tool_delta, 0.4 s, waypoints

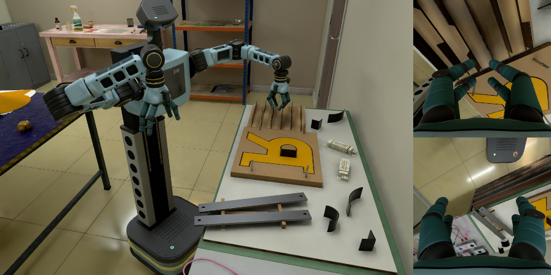R -171 468 916, 0 100 0, 62 0 78, 112, tips 19 -66 131, 19 66 131, -19 66 131, -19 -66 131. L 342 654 1426, 0 100 0, 74 0 -67, 22, tips 19 19 131, 19 -19 131, -19 -19 131, -19 19 131. Base. Camera 794, -2 50 86, 100 3 0

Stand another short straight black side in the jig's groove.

R500500500500500500500r500500500 L607408505500501444499t500499500i500500500m500500500r500500500 B500500500
